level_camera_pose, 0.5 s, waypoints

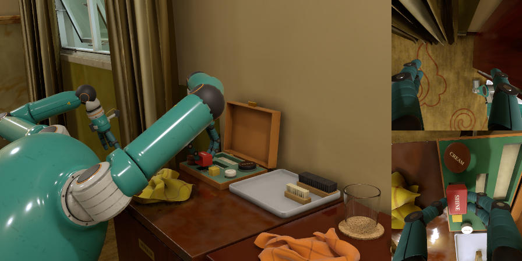R -8 449 1368, 0 100 0, 86 0 52, 31, tips 0 -23 145, 12 25 146, -12 25 146. L -339 479 1594, 29 94 17, 51 0 -86, 126, tips 0 75 145, 12 -74 147, -12 -74 147. Base. Camera 520, -2 26 97, 100 7 0
R498612592500600500586500552031t500500500i500500500m500500500 L415620649529594517551500414126t500500500i500500500m500500500 B500500500

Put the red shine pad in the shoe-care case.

R498615592500600500586500552016t500511496i500491498m500490497
